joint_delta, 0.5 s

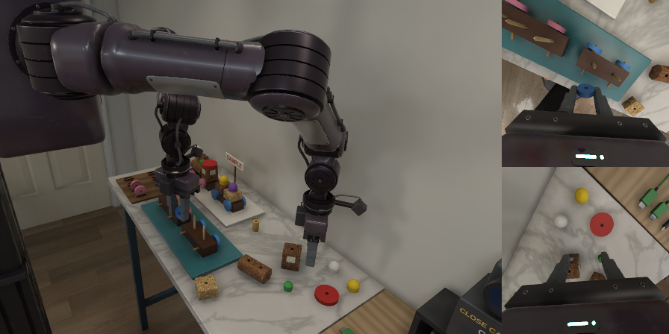R joints 92 48 -125 84 -56 4 -7, 500 -333 87, 0 0 -100, -73 -69 0, 57. L joints 83 -1 -112 104 -70 -12 38, 287 -56 109, 0 0 -100, 39 -92 0, 31. Torso joints 855. Base. Camera 10 -756 604, 53 73 -43, 82 -57 4

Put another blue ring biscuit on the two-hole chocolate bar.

R501499501501498500501500 L436367454338542496281499 T499 B500500500
